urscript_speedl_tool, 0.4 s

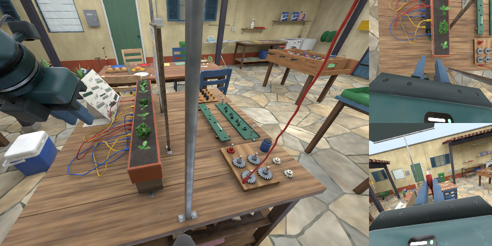R 241 -246 291, -11 -20 97, 99 0 12, 13. L -221 168 253, 0 87 50, 100 0 0, 25. Base. Head 0 35. Camera 580, 0 58 82, 100 0 0

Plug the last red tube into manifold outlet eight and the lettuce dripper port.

speedl(in_tool([0.069, -0.001, 0.016, 0.00, 0.22, 0.00]), a=5) # right
rq_move(255) # right
speedl(in_tool([0.000, 0.000, 0.000, 0.00, 0.00, 0.00]), a=5) # left
rq_move(196) # left
set_base([0.000, 0.000, 0.000])
set_head([0.00, 0.00])
